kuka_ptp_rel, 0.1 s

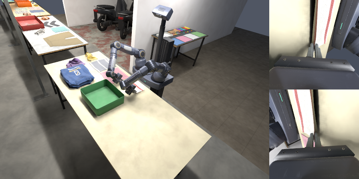R joints 2 63 18 80 -20 89 -58, 391 -95 27, -70 1 -71, 71 0 -70, 5. L joints 0 60 9 81 -16 88 -66, 391 130 28, -70 0 -71, -71 0 70, 5. Torso joints 486. Base. Camera 1209 974 1045, -53 -55 -64, -76 64 8

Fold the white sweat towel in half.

R: PTP_REL {A1 -0.06, A2 -0.25, A3 0.01, A4 0.28, A5 0.07, A6 0.03, A7 0.20}
R: GRIP(19.6)
L: PTP_REL {A1 0.07, A2 -0.25, A3 0.07, A4 0.30, A5 0.11, A6 -0.07, A7 0.00}
L: GRIP(14.6)
